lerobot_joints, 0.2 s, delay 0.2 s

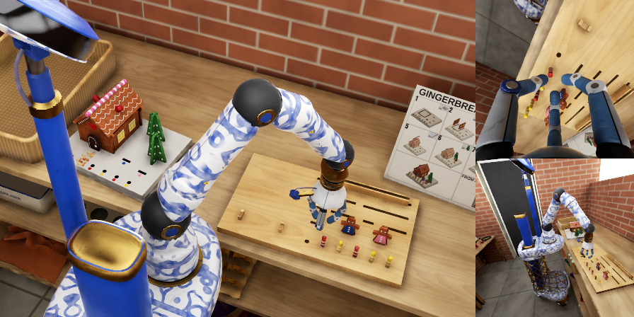R joints 49 30 5 113 -2 39 -45, 356 -299 927, 0 2 -100, 100 2 0, 26, tips 0 -21 146, 18 10 147, -18 10 147. Torso joints 576. Base. Camera -697 -444 2216, 65 24 -72, 38 -92 3
{"j1.pos": 49.5, "j2.pos": 29.6, "j3.pos": 4.6, "j4.pos": 112.6, "j5.pos": -2.3, "j6.pos": 39.0, "j7.pos": -45.1, "grip.pos": 18, "thumb_x.pos": 0.0, "thumb_y.pos": -20.9, "thumb_z.pos": 146.4, "index_x.pos": 18.0, "index_y.pos": 10.3, "index_z.pos": 146.8, "middle_x.pos": -18.1, "middle_y.pos": 10.5, "middle_z.pos": 146.7, "t1.pos": 576.1, "forward.pos": 0.0, "left.pos": 0.0, "turn_left.pos": 0.0}

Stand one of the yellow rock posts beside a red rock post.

{"j1.pos": 53.4, "j2.pos": 38.4, "j3.pos": 3.7, "j4.pos": 103.6, "j5.pos": -3.0, "j6.pos": 38.6, "j7.pos": -50.1, "grip.pos": 18, "thumb_x.pos": 0.0, "thumb_y.pos": -20.9, "thumb_z.pos": 146.3, "index_x.pos": 18.1, "index_y.pos": 10.2, "index_z.pos": 146.8, "middle_x.pos": -18.2, "middle_y.pos": 10.5, "middle_z.pos": 146.6, "t1.pos": 576.1, "forward.pos": 0.0, "left.pos": -0.1, "turn_left.pos": 0.0}
